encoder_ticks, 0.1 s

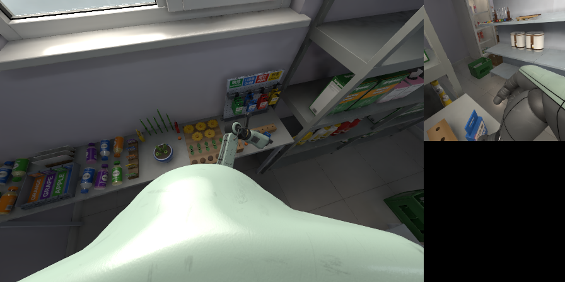R joints 23 10 95 -54 -86 129, 503 -392 940, 44 -57 -69, -79 -62 0, 42, tips 19 14 149, 20 98 150, 7 52 89, -13 48 80. Torso joints 716. Base. Camera 96 -10 1679, 50 -7 -87, -14 -99 0
2312,2159,3126,1436,1069,3521,42,19,14,149,20,98,150,7,52,89,-13,48,80,716,0,0,2048

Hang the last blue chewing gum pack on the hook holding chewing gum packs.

2318,2160,3114,1439,1087,3522,42,20,15,149,20,98,150,7,52,90,-13,48,80,716,0,0,2048
